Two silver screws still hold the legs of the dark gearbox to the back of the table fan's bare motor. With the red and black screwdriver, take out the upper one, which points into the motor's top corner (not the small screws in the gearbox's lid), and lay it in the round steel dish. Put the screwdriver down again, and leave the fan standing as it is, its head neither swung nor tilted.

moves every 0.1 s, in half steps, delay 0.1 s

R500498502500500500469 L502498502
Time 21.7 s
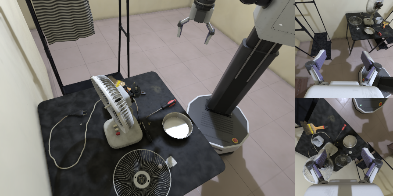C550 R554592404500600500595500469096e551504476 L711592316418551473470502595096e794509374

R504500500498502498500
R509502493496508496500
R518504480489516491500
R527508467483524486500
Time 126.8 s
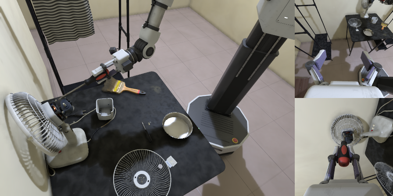C550 R466618372423521440529596496025e537541437 L711583316418551473470502595096e794501374

R502494502411524430500
R500494502411524430500
R500496502411524430500
R502498504411524432500
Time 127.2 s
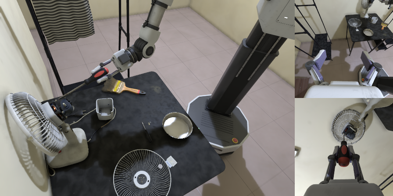C550 R466618372423521440561550439025e537541438 L711583316418551473470502595096e794501374

R502498504411524432500
R502496504411524430500
R502496502411524430500
R502496502411524430500
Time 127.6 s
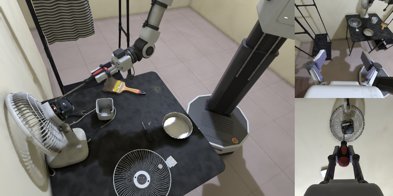C550 R466618372423521440555475420025e537541438 L711583316418551473470502595096e794501374

R500498504409524430500
R502498504411524432500
R502498504411524432500
R502496502411524430500
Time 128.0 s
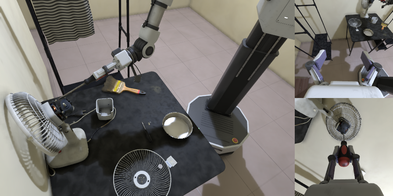C550 R466618372423521440515414451025e537541438 L711583316418551473470502595096e794501374

R502498502409524430500
R502498502411524430500
R502500502411524432500
R502496502411524430500
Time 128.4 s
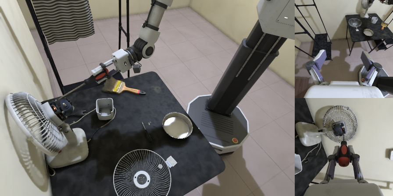C550 R466618372423521440465407512025e537541438 L711583316418551473470502595096e794501374

R504498502411524432500
R504498502413524434500
R502498502433518448500
R504496502457512466500
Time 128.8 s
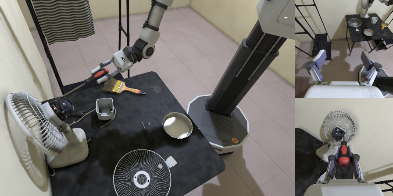C550 R466619372422521440438456565025e537541438 L711583316418551473470502595096e794501374

R504498502478506484500
hold
hold
R502496502500500500500
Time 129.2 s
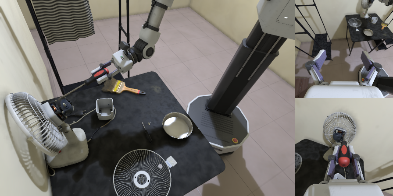C550 R466619372422521440437472572025e537541437 L711583316418551473470502595096e794501374

hold
R500496502
hold
R500496500
R500496500
R500496498
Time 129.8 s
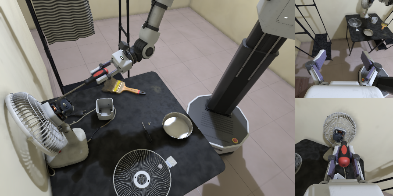C550 R466619372422521440437472572025e537541437 L711583316418551473470502595096e794501374

R500498500
R500498500
R498498500
R498496500513496511500
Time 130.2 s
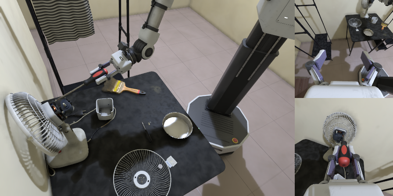C550 R465619372423521440437472572025e538542437 L711583316418551473470502595096e794501374

R498498502535490529500
R500496500552486541500
R498496500559484547500
R498496500561484548500
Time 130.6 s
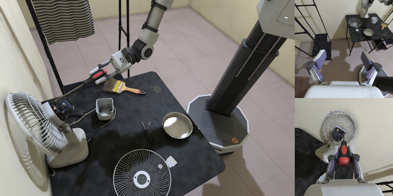C550 R465619371422521440441442557025e538542436 L711583317418551473470502595096e794501374

R496496500561482548500
R500498500561484548500
R498498498561484548500
R500498498561484548500
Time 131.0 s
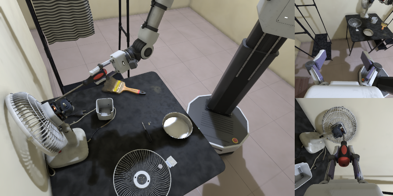C550 R465619371422521440462409518025e538542436 L711583317418551473470502595096e794501374

R496494500561482546500
R498496500548486538500
R498496500526492520500
hold
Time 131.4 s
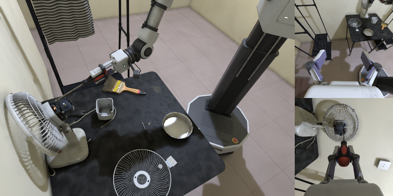C550 R465619372423521440490403480025e538542436 L711583317418551473470502595096e794501374

hold
hold
R498496500504498504500
R500500498529492525500
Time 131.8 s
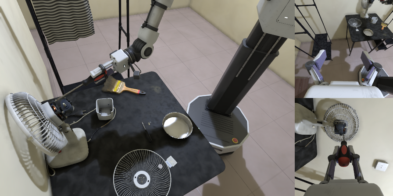C550 R465618371423521440491403477025e538542436 L711583316418551473470502595096e794501374

R498498498557484547500
R500498498574480559500
R498496500578478561500
R498498500578478563500
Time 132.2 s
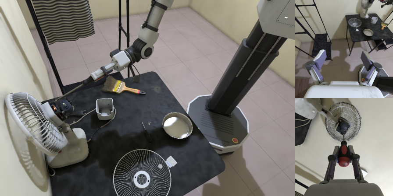C550 R465618371422521440523422442025e538542436 L711583316418551473470502595096e794501374

R498498498574480559500
R498496498548488538500
R498496498
R498496500504498504500
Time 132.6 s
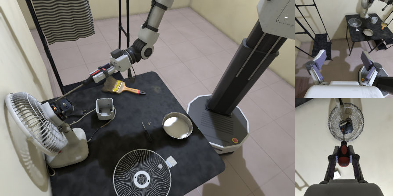C550 R465618371423521440551464422025e538542436 L711583317418551473470502595096e794501374

hold
hold
R498498498
hold
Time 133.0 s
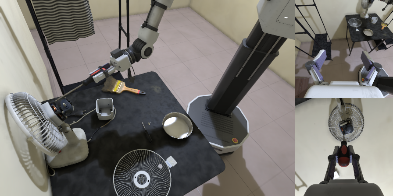C550 R465618371423521440551465422025e538542437 L711583316418551473470502595096e794501374

hold
R502498504
R507496507
R515492515
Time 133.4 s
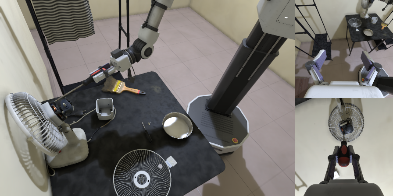C550 R465618371423521440551465422025e538542436 L711583316418551473470502595096e794501374

R524488520
R522490516
hold
hold
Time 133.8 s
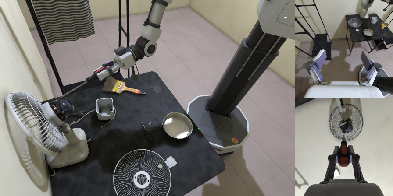C550 R468617374423521440551465422025e536539441 L711583317418551473470502595096e794501374

hold
hold
hold
hold
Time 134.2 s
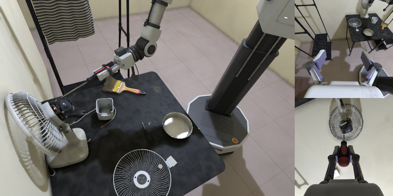C550 R468618374423521440551465422025e537540440 L711583316418551473470502595096e794501374

R502494504
hold
hold
hold
R511492511
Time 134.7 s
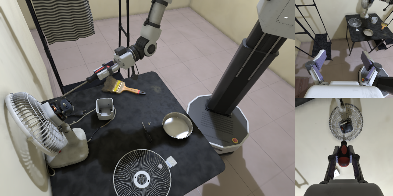C550 R468617374423521440551465422025e536539441 L711583316418551473470502595096e794501374

R524484522
R542480538507498507500
R557478545518496516500
R560488538531492527500
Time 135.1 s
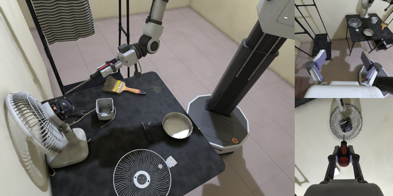C550 R472615378423521440552467421025e535537448 L711583316418551473470502595096e794501374

R559502526542488536500
R562514520553486545500
R570522521559486551500
R572522521563486552500
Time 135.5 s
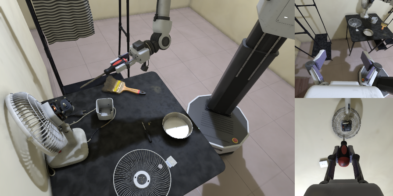C550 R485615384422519440561502421025e533537456 L711583317418551473470502595096e794501374

R573526523565486554500
R571528523565486554500
R570534521565486554500
R568540520565488554500
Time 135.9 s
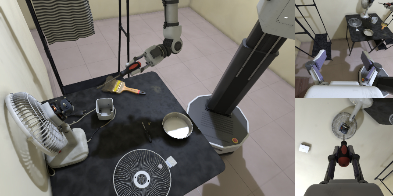C550 R499621388421517441557556440025e534539450 L711583316418551473470502595096e794501374

R568544520565488554500
R566546520565488554500
R564550520565488554500
R562554518565490554500
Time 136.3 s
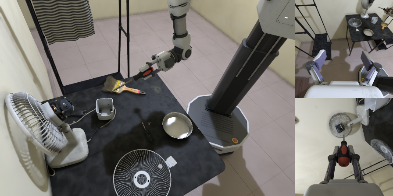C550 R512629392421515441533592480025e538545434 L711583316418551473470502595096e794501374

R562554518565490552500
R562558516565492552500
R560562516565492552500
R560568516565492552500
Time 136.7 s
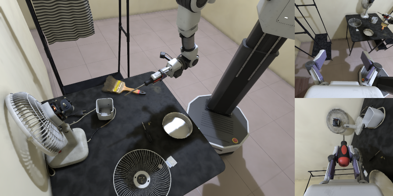C550 R524641395420513442496597526025e548559416 L711583316418551473470502595096e794501374

R556572517565492552500
R554572515565492550500
R553576513565494550500
R554582515567494552500
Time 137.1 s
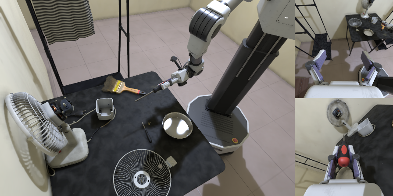C550 R536655398419510442463568563025e563578403 L711583316418551473470502595096e794501374

R552584515565494550500
R547576512561496544500
R537568510550496537500
R529554507530498521500
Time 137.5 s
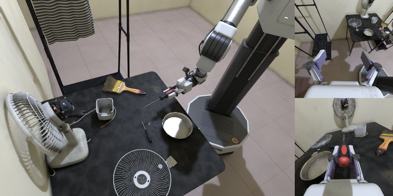C550 R546672400418507443445517581025e579597400 L711583316418551473470502595096e794501374

R521540506
R513538507502500500500
R507542507
R505546506
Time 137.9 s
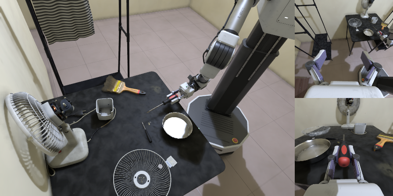C550 R551682401418506443443500582025e586607402 L711583316418551473470502595096e794501374

R502542504
R500532502
R500520502
R500512502
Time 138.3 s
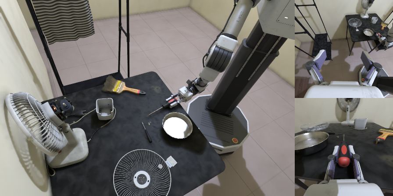C550 R551690402418506443443500582025e589614406 L711583316418551473470502595096e794501374

R500506502
R500502502
hold
R498500502
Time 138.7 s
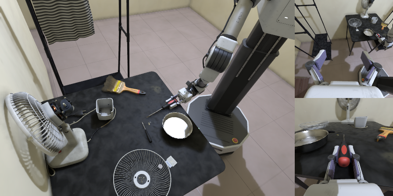C550 R551692402418507443443500582025e590615407 L711583316418551473470502595096e794501374

hold
hold
R500498502
hold
R498500500
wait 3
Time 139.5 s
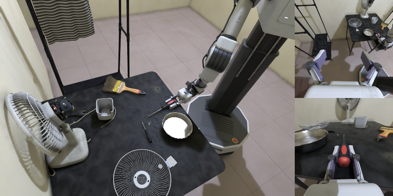C550 R551693401418507443443500582025e590615407 L711583316418551473470502595096e794501374

R500500502
R500502502500500500525
hold
hold
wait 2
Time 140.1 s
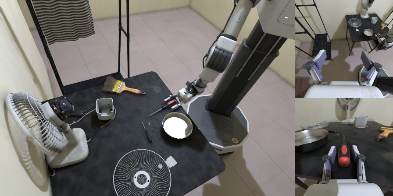C550 R551693401418507443443500582050e590615407 L711583316418551473470502595096e794501374

R498500502
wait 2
R498492502
R498482502
R500468502
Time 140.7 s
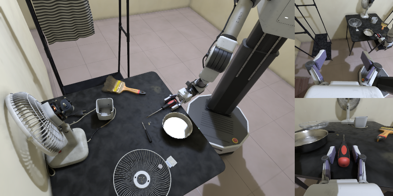C550 R551692401418507443443500582050e590615407 L711583316418551473470502595096e794501374

R498456500
R492440497
R483428492500502496500
R479428488491504485500
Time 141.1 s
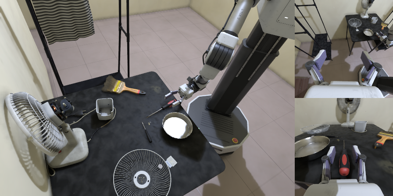C550 R550682401418508443443500582050e587608403 L711583316418551473470502595096e794501374

R475432486475506472507
R468430485447510451500
R464424483421516433500
R460420482406522425500
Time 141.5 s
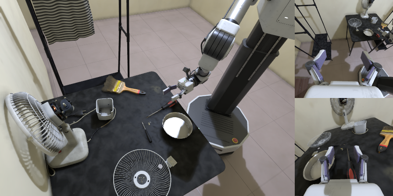C550 R545668398418515445452534581057e577591398 L711583316418551473470502595096e794501374

R460420480404524423500
R458420478404526423500
R456422478404528425500
R454422478404532425500
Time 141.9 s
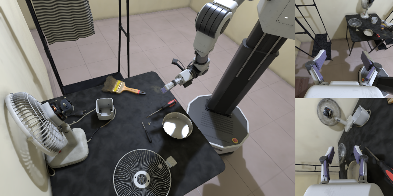C550 R537652393419523446499591540057e564569400 L711583316418551473470502595096e794501374

R454422478405534427500
R452422477405534429500
R451424475403536431500
R449426475403538433500
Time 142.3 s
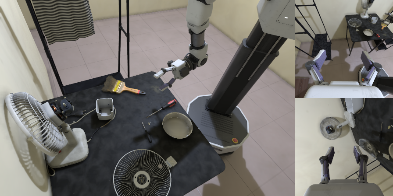C550 R527636388420529448548583471057e552547411 L711583316418551473470502595096e794501374

R447426475403538433500
R445426473401538435500
R443426471402538437500
R443428471400538439500
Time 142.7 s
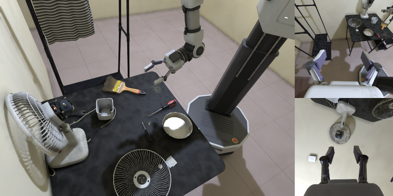C550 R516622382420531449557516420057e544532427 L711583316418551473470502595096e794501374

R443428471400538439500
R439428470398538440500
R439430468398536444500
R437430468396534444500
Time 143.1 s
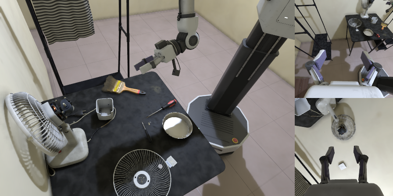C550 R504608376419529450524439425057e541523440 L711583316418551473470502595096e794501374

R435432468394534444500
R432432466392532444500
R432432464392530446500
R432432464393528448500
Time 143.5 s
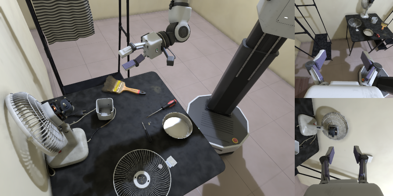C550 R490594369417524449480403487057e542519444 L711583316418551473470502595096e794501374

R428432463391526448500
R426434463389524448500
R428438463391520450500
R432442464399516453500
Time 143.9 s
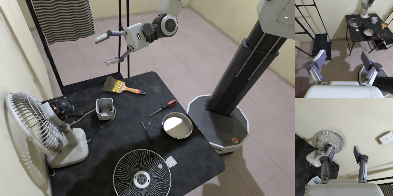C550 R474581361415515449453436560057e543517441 L711583316418551473470502595096e794501374

R443450469412512460500
R456460476431508471500
R470474485452506481500
R487486493475504490500
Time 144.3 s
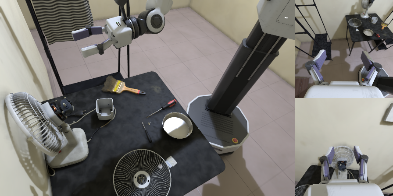C550 R463572355414508449449492585057e545519435 L711583316418551473470502595096e794501374

R498494498
hold
hold
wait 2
R504498502
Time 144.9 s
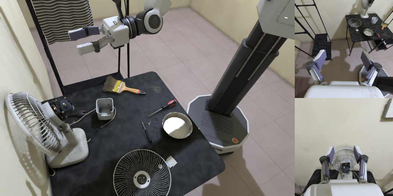C550 R461571354414507450450500586057e545520433 L711583316418551473470502595096e794501374

hold
hold
R502498504
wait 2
L502500502
R502504502 L502504502
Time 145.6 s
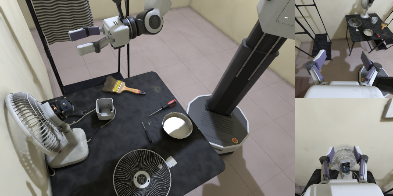C550 R462571354414507450450499586057e545520433 L711583316418551473470502595096e794501374

R502510502e501518494 L502512502e493512495
R502518502e502526496 L502518502e494520499
R502524502e502532496 L502526502e494528499
R502530504e501536494 L502530504e494530497
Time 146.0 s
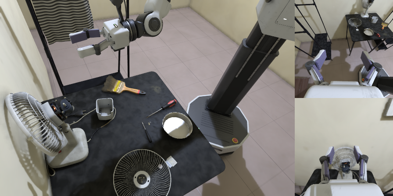C550 R462574354414507450450499586057e545522433 L711586316418551473470502595096e794503374

R502538504e501544494 L502538504e493538495
R502544502e501550492 L502544502e493544495
R502550502e501554492 L502550502e491548493
R502554502e501556490 L502556502e491550489
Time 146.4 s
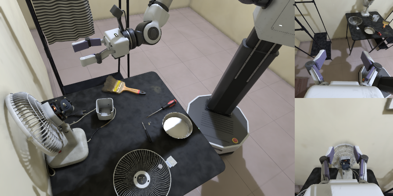C550 R462582354414507450450499586057e545530433 L711594316418551473470502595096e794511374

R502552502e501554492 L502554502e491548491
R502548502e501552492 L502548502e493548493
R502544502e501552494 L502546502e493546495
R502544504e501550494 L502546504e493546495
